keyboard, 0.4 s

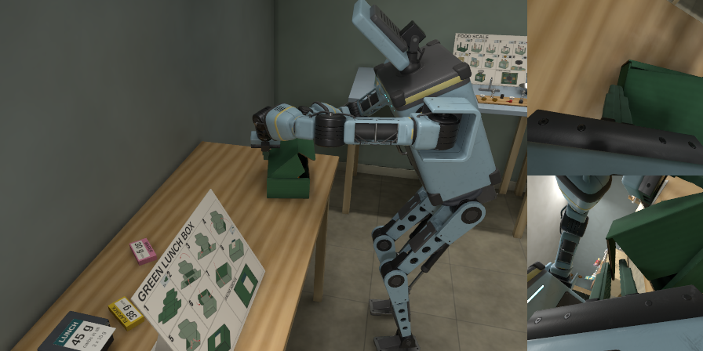R 158 750 1609, -2 -1 -100, -64 77 0, 14. L -3 825 1585, 1 93 37, 100 1 -3, 0. Base. Camera 904, -1 50 87, 100 2 0

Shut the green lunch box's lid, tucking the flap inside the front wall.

R> d1 i15 e13 j2 x1 L> w1
